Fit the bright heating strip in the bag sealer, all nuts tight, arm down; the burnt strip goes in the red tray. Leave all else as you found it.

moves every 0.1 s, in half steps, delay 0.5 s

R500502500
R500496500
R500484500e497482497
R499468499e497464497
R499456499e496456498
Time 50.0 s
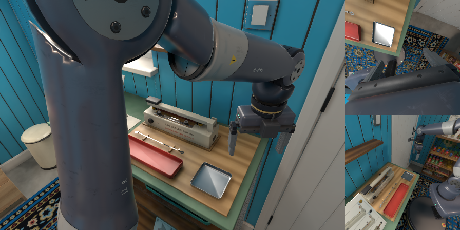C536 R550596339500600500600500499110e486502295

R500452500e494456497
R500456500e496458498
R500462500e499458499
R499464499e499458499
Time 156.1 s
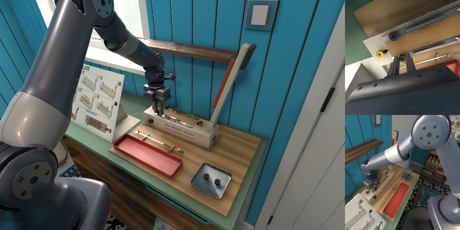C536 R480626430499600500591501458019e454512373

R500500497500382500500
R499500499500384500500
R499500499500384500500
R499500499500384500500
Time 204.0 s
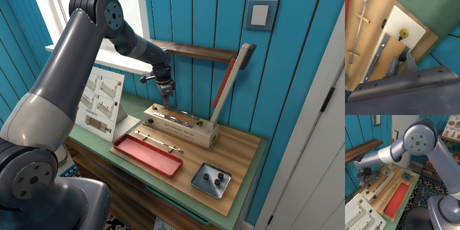C536 R488626441503600504492496600024e457518377

R499500499503610506500
R499502499503610506500
R500502500503608506500
R499500499504608504500
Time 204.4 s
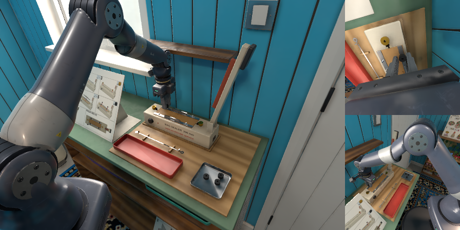C536 R488626441503600504568495573024e457518377

R500500497503610503500
R500500497503610506500
R500502500503608506500
R500502500504610504500
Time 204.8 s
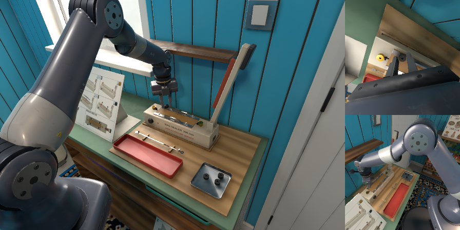C536 R488626441503600504600498498024e457519377

R499502499504608504500
R500500497504608504500
R500500497504602504500
R500500497503564503500
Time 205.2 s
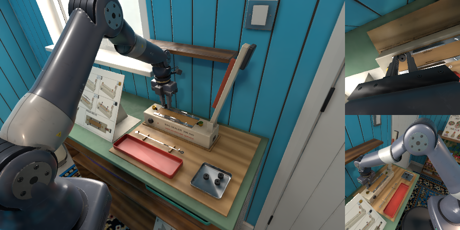C536 R488626441502600504565501424024e457519377

R500500497500522500500
hold
hold
R499502499500482500492
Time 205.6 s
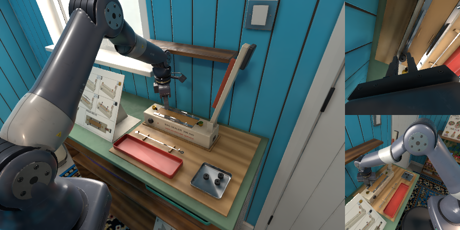C536 R488626442503600504489505401024e457518377

R499502499499458499500
R499502499497428497500
R500500497497400497500
R500500497497390497500
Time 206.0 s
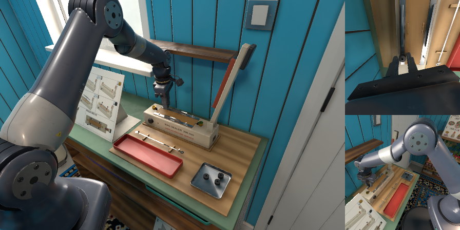C536 R488626441503600504470505405024e456518377

R500502497497388494497
R500502497497384494500
R500500497497384494500
R500502497496388496500
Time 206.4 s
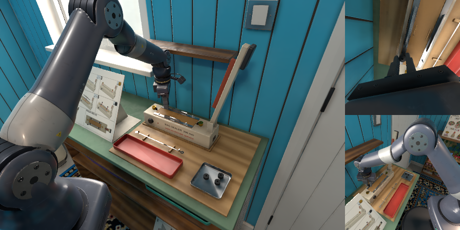C536 R488626442503600504512504401019e457518377

R500502497496388493500
R500502497497386494500
R499502499497386494500
R500502500497386494500
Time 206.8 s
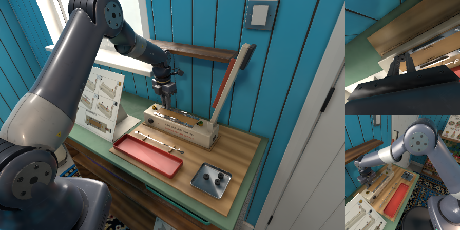C536 R488626442502600504584501445018e457518377

R500502497496386493500
R500502497495386494500
R500502497496386496500
R501502499497386494500
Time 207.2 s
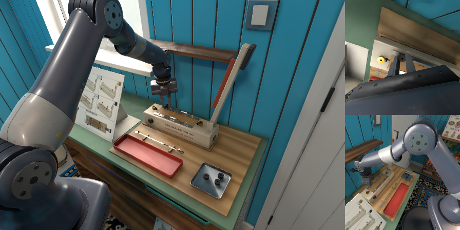C536 R488626441502600504596497528018e457518377

R501502499497388494500
R501498499497386494500
R500496497499394496500
R501496499500434497500
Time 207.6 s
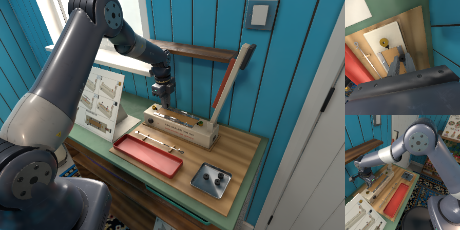C536 R488626441503600503540496592018e456519377

R501498499499478499500
R500500500
hold
R500500497
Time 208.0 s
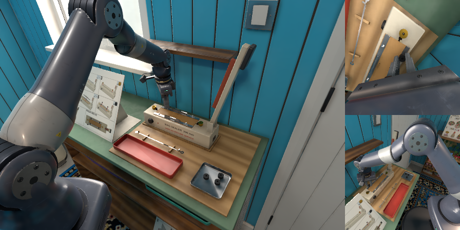C536 R488625441503600504456498590018e456518377

R500492497
R502482496500504500500
R503474483501524501500
R505472468500548503500
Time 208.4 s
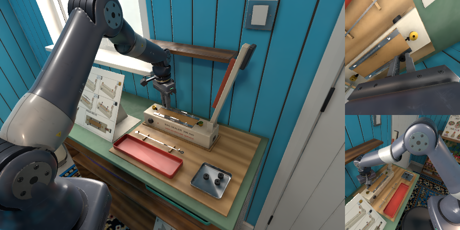C536 R488625441503600504440499580018e456518377

R509480445497574506500
R512494431494594505500
R514504424496606504500
R512510428497608503500
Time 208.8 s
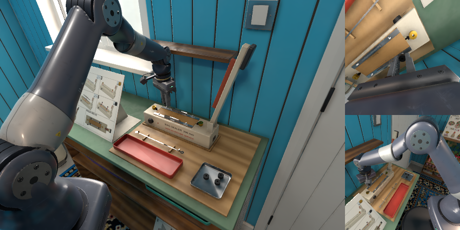C536 R489621440503600504447498585018e456515375

R512512431499610501500
R512514431500612500500
R514514433500610500500
R516514433500610500500
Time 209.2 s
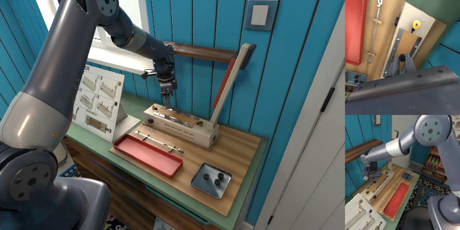C536 R491619426501600500511500599018e458509368

R519514433500610500500
R524514431500610500500
R531518427500610500500
R538520421500604500500
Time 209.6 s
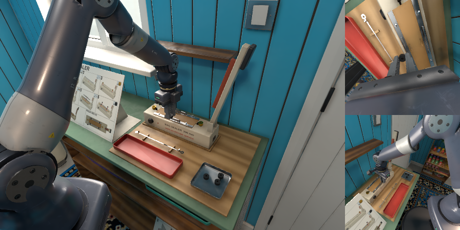C536 R494622412500600500582500558018e460504362

R553520413500574500500
R563522409500538500500
R571526412500514500500
R575530416
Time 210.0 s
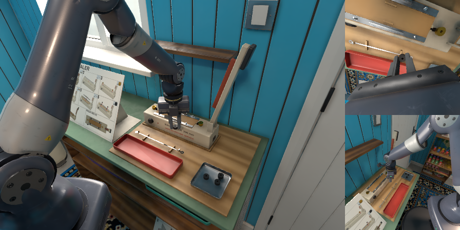C536 R500625396500600500598500478018e464502355

R570534426499500499500
R557538438
R537540457
R521538478
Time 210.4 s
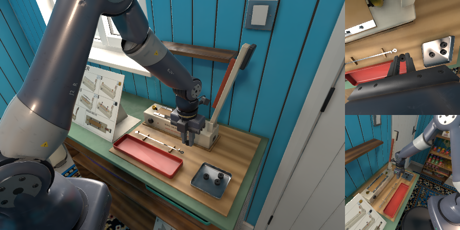C536 R513630377500600501583501444018e474503347

R509524492
hold
hold
hold
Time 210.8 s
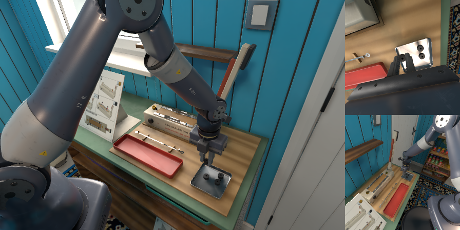C536 R526638363500600500583501444018e484509341

hold
hold
R499502501
hold
hold
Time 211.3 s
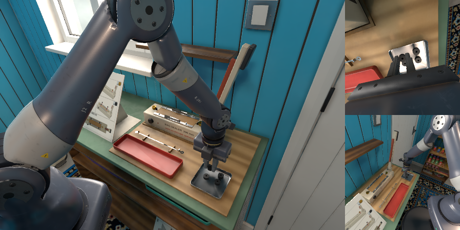C536 R527640362500600500583500444018e486511341

hold
R499512501
R499524501
R499524501
R500518500
R499512499
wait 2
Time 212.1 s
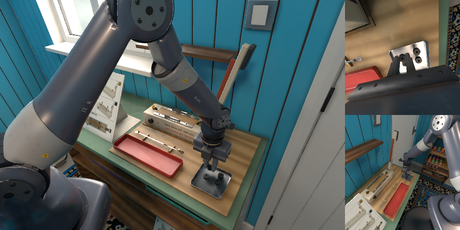C536 R527642363500600500583500444018e487513342

R500502500
hold
hold
hold
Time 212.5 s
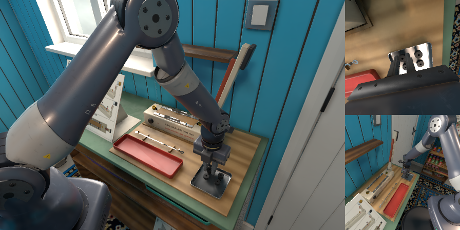C536 R527645363500600500583500444018e488514343

R499502499500500500510
hold
hold
hold
hold
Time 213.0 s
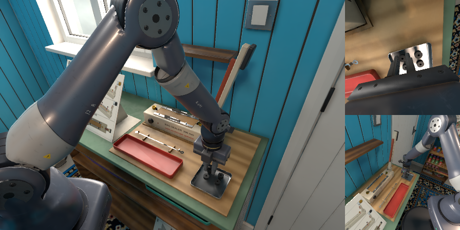C536 R527645363500600500583500444018e488514343

R497492500
R497480500
R490470512500508500500
R482466531500520500500
R468462554500540500500
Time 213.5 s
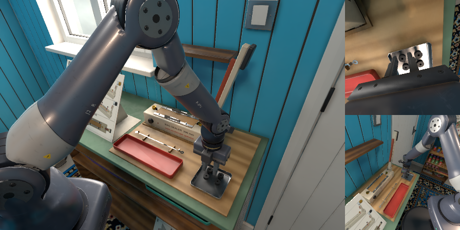C536 R527645363500600500583500444028e488514343

R454458576500558500500
R447458590500570500500
R446462594501578501500
R444462596501586501500
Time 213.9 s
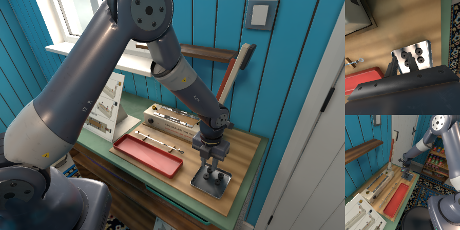C536 R525639366500600500578500438028e484510343

R444462593501586501500
R446464594501584501500
R446466594501580501500
R450476585500568500500
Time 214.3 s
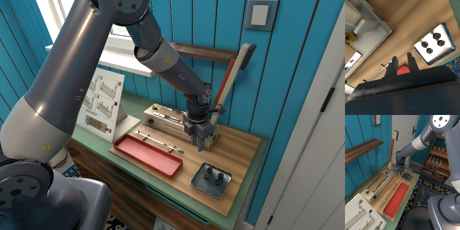C536 R514629385500600500537500407028e473506351

R456488574500554500500
R468504554501538501500
R481518532501526501500
R490520515500514500500
